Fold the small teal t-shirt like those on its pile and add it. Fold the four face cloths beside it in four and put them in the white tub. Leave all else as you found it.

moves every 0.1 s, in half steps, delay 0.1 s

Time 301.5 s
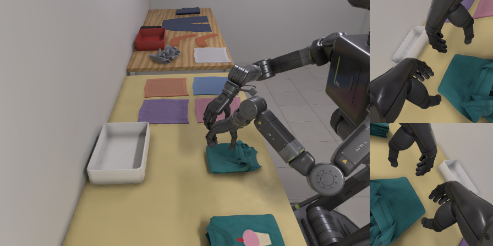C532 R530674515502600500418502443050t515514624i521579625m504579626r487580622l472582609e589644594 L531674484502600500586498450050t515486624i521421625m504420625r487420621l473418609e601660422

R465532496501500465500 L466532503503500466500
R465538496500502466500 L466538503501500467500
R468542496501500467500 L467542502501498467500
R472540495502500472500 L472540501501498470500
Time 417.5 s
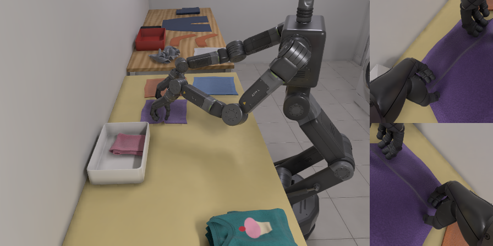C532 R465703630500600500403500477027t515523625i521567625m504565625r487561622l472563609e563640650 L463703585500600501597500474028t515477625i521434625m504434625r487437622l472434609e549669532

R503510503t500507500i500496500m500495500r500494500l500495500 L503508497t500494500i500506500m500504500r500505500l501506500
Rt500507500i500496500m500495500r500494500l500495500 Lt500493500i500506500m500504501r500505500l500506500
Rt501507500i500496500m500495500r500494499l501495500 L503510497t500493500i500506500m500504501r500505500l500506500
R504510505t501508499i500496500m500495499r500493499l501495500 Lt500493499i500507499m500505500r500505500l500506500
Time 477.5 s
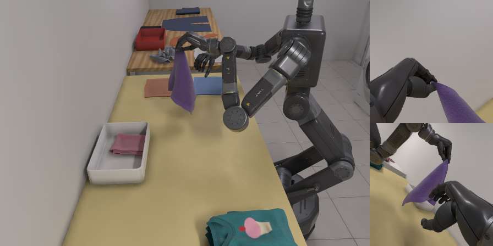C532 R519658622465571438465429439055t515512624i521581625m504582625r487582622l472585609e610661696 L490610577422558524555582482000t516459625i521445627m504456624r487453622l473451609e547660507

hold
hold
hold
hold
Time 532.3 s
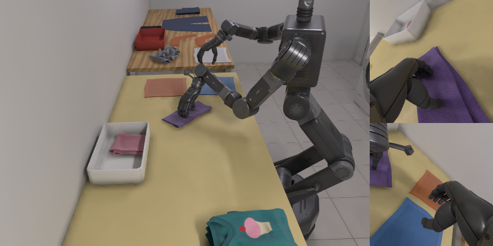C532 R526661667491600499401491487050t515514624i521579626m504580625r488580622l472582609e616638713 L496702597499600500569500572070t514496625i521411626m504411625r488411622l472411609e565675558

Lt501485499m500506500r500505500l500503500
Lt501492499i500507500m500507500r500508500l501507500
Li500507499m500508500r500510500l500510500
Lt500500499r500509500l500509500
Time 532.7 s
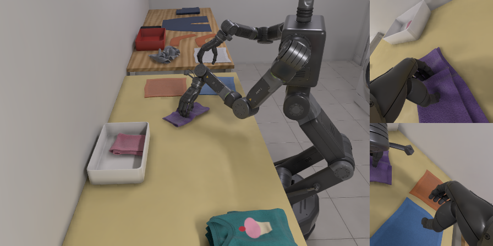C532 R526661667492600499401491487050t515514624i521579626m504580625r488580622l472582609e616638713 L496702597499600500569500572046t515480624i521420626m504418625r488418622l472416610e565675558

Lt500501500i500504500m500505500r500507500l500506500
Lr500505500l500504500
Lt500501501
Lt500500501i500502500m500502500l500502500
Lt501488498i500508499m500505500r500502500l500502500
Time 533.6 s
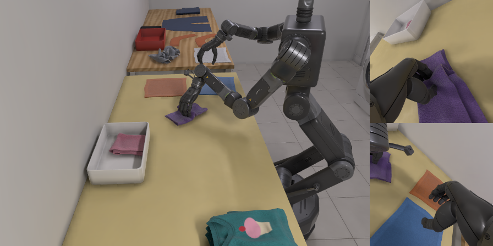C532 R525661667492600499401491487050t515514624i521579626m504580625r488580622l472582609e616638713 L496703597499600500569500572010t517460619i521436623m504433623r488432622l472429610e565676558

L503508497t502482492i500515495m500509498r500505500l500506500
Lt502480491i500516495m501509498r500505500l500505500
Lt502479490i500518494m501510498r500505500l501505500
hold
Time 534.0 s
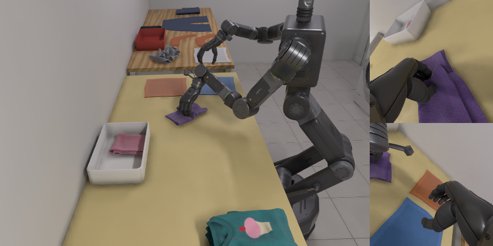C532 R526661667491600499401491487050t515514624i521579626m504580625r488580622l472582609e616638713 L496703597499600500569501572007t517459620i521437624m504437624r488437622l472436610e565676558

Lt502478489i499519494r500504499l500503500
Lt502477489m500510497r500504499l500502500
L502498499500500500500i499519494r500504499l500502500
L503494497t503476488i500520493m500510497r500504500l500502500e493498495
L503486497499502498500t503475488m501510497r500505500l500502500e485496489
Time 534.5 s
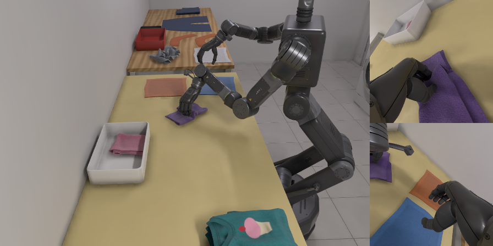C532 R526661667492600499401491487050t515514624i521579626m504580625r488580622l472582609e616638713 L496702597499600500569501572006t516459621i520438625m504439624r487439622l472440610e565676558

L503472497497504500500t503474487i500521492m501511496l500502500e474490485
L502458499497504503500t503473487r500505499l500502500e471486488
L502452499i500522492l500502500e482488500
L503454500497502503500m500511495e503496519
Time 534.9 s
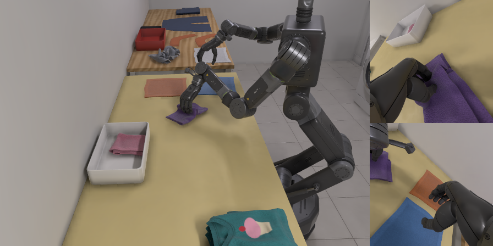C532 R525661667492600499401491487050t515514624i521579626m504580625r488580622l472582609e616638713 L496698597498600498571503570005t516459621i519438625m504440625r487443623l472442610e561674555

L503454500497502503500t503473486l500502500e519500534
L503458500497502503500t503472485i499523490m500512495r501504499e520500536
L500468497497502503500e514498525
L502480496e509498516
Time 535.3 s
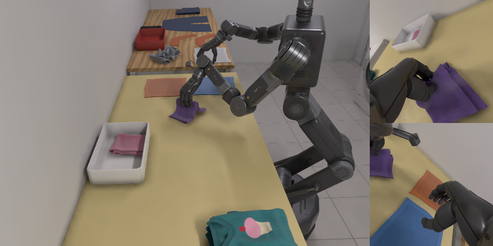C532 R525661667492600499401491487050t515514624i521579626m504580625r488580622l472582609e616638713 L496689597496600496572505569004t518459622i522439626m504441625r487443623l472445610e563673561

Lt501471485i495522491l500501500
Lr500503499
L500498497m501512495
Lt502471485i497524490r500503499
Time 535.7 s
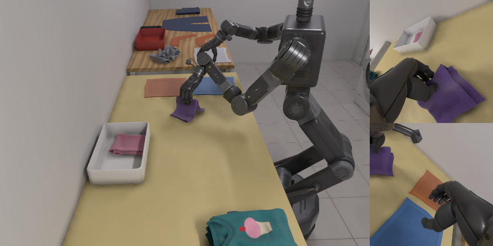C532 R525661667492600499401491487050t515514624i521579626m504580625r488580622l472582609e615638713 L496686597496600495572506569004t518459622i523439626m503442625r488445622l472446610e564673562

Lr500503499l500501500
L502498499t502470484
Lm502512495r500503499
L502484499498502501500i498524490e502498506
L500464497498508504500r501503499e503496513
L498442494497512505500e503494516
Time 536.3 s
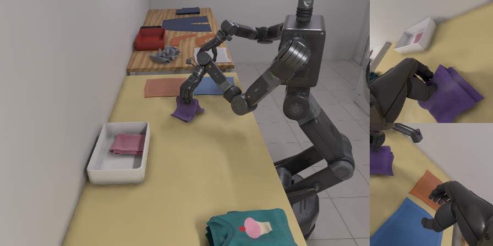C532 R525661667492600499401492487050t515514624i521579626m504580625r488580622l472582609e616638713 L496686597495600495572507569003t518459622i521439626m504442626r487446622l472447610e564673563

L497428490495516507500t502469484m500512494r501503499l500501500e499494514
L494424484494518508500e491494505
L493430480493520511500i499525489
L491444471493522511500m502513494r500503499
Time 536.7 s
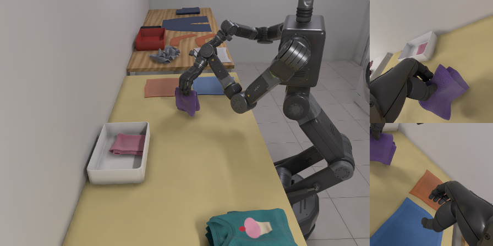C532 R525661667492600499401492487050t515514624i521579626m504580625r488580622l472582609e616638713 L495671595489599492580513559003t518459622i520439627m503442626r487447622l472447610e563672565

L489460462495522510500i499526489e471502448
L486470449497524508500e471506433
L481476435497524508500e480510428
L478480422497524505500e490514427
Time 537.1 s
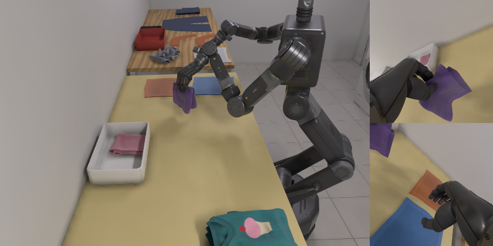C532 R525661667492600499401491487050t515514624i521579626m504580625r488580622l472582609e615638713 L492663587481598491587521545002t519458622i520439627m505443626r487448622l472448610e558672556

L477482415498522507500e496512422
L476486410498522507500
L477490412497524508500
L480494415498522507500
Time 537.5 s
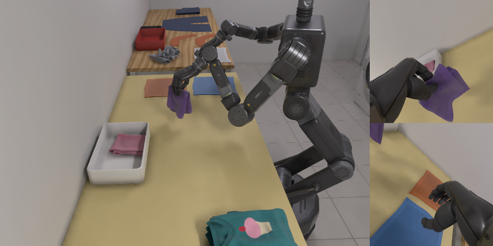C532 R525661667492600499401491487050t515514624i521579626m504580625r488580622l472582609e616638713 L487660570476597493592525530002t519458622i519439627m505443626r487448622l472448610e558675541

L482496421498518507500e520512438
L482498421500514506500
L483500422500512506500t500470484
L483500422500512506500
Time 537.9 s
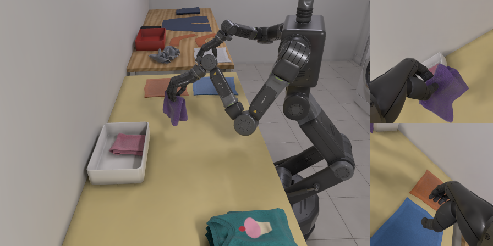C532 R525661667492600499401492487050t515514624i521579626m504580625r488580622l472582609e616638713 L483660556471596495594529519002t520458622i519438627m505443626r487448622l472448610e561677527

L484502419500514506500
L486502425498514504500r500502500l501501500
L487504432498512504500
L490502445500508503500
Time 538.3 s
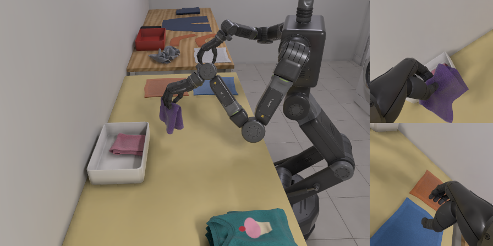C532 R525661667492600499401491487050t515514624i521579626m504580625r488580622l472582609e616638713 L479661539468595497594532509001t521457622i519438627m505443626r487449622l472448610e566677514

L493502458500506503500
L496500474500504503500
L500500487
hold
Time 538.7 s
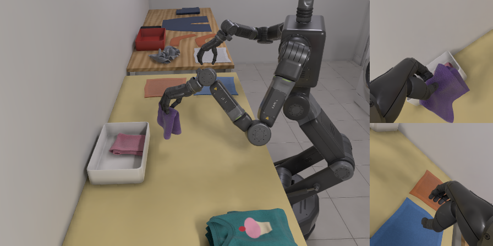C532 R525661667492600499401492487050t515514624i521579626m504580625r488580622l472582609e616638713 L478661532466594499594534505001t521457622i519438627m505443626r487449622l473449610e569676507

hold
hold
hold
hold
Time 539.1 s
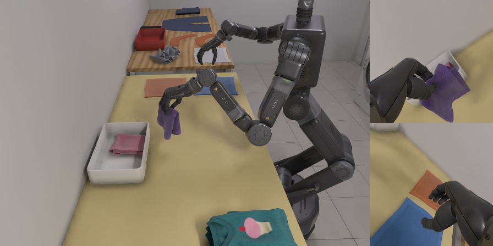C532 R525661667492600499401492487050t515514624i521579626m504580625r488580622l472582609e616638713 L478661532466594498594534505001t521457622i519438627m505443626r487449622l473449610e569676507

L500498503
hold
hold
hold
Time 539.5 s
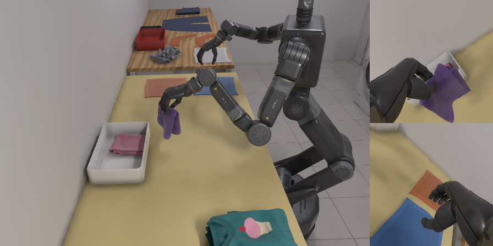C532 R525661667492600499401492487050t515514624i521579626m504580625r488580622l472582609e616638713 L478661532466594498594534505001t521457622i519438627m505443626r487449622l473449610e569676507

hold
hold
hold
hold
